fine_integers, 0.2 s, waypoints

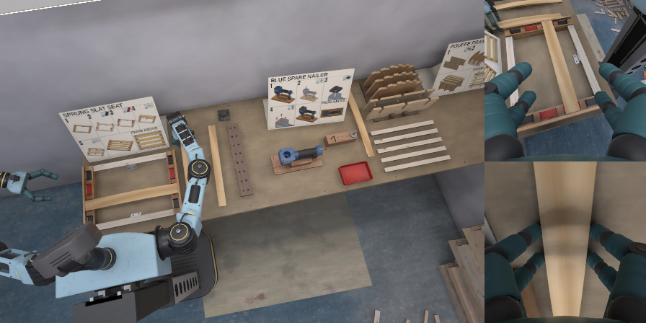R 601 -224 17, -5 0 -100, -1 -100 0, 48, tips 19 -31 132, 19 33 131, -19 32 131, -19 -32 131. L 381 290 300, -22 -79 -58, -96 27 0, 70, tips 19 43 131, 19 -43 131, -19 -44 131, -19 44 131. Base. Camera -27 -395 1400, 31 -7 -95, -20 -98 1
60122,-22374,1729,-31405,175,785,4756,1863,-3121,13151,1857,3255,13115,-1857,3239,13108,-1857,-3233,13096,38082,28971,30025,13778,-18178,7134,7046,1857,4343,13095,1857,-4323,13128,-1857,-4367,13120,-1857,4401,13117,0,0,0

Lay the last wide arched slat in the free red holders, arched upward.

60173,-22374,1689,-31362,153,726,2896,1863,-963,12439,1857,-69,11984,-1857,-168,11919,-1857,110,12002,38078,28975,30016,13812,-18130,7176,7092,1857,4364,13095,1857,-4358,13127,-1857,-4332,13121,-1857,4368,13119,3,-29,-3
